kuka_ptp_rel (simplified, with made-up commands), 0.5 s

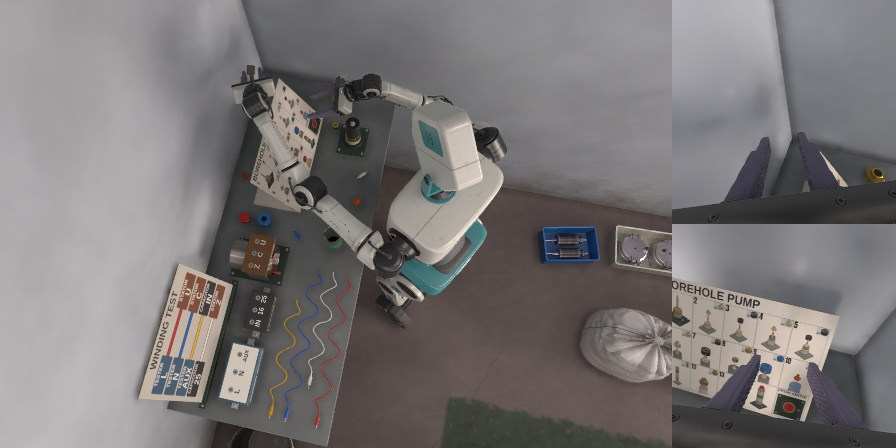R joints 47 19 -31 99 -138 74 4, 634 -51 248, 63 49 -60, 61 -79 0, 70. L joints 91 1 -32 32 -128 66 -18, 795 49 415, 66 -47 -59, -58 -82 0, 41. Torso joints 397. Base. Camera -99 541 1912, 22 -18 -96, -75 -66 -4

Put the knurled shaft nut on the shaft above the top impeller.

R: PTP_REL {A1 5.46, A2 -0.66, A3 -5.65, A4 -11.36, A5 3.33, A6 10.77, A7 -2.67}
R: GRIP(42.3)
